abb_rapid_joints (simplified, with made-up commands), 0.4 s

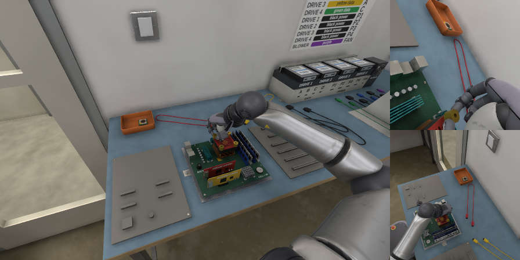R joints 151 92 43 118 82 69 -158, 453 -315 60, -1 0 -100, 100 10 -1, 4, tips 15 27 90, 16 49 91, 6 37 54, -8 35 49. Torso joints 650. Base. Head -30 42. Camera 123 -44 474, 64 -37 -67, -50 -87 0
MoveAbsJ [151.3,91.7,43.1,117.5,81.7,69.4,-157.7], v10, fine, tool0;
g_MoveTo 3.6;
Set_thumb [15.2,27.0,89.7];
Set_index [15.7,49.2,91.4];
Set_middle [5.8,37.2,54.4];
Set_ring [-8.1,35.0,48.8];
Set_torso [650.3];
Set_base [0.0,0.0,0.0];
Set_head [-30.1,42.0];

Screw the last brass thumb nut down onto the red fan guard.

MoveAbsJ [151.0,91.5,42.9,119.8,76.7,70.7,-148.1], v30, fine, tool0;
g_MoveTo 0.0;
Set_thumb [16.4,37.1,85.7];
Set_index [17.2,39.2,86.8];
Set_middle [5.8,38.2,53.4];
Set_ring [-8.1,36.0,47.8];
Set_base [-0.1,-0.1,0.0];
Set_head [-30.2,42.0];
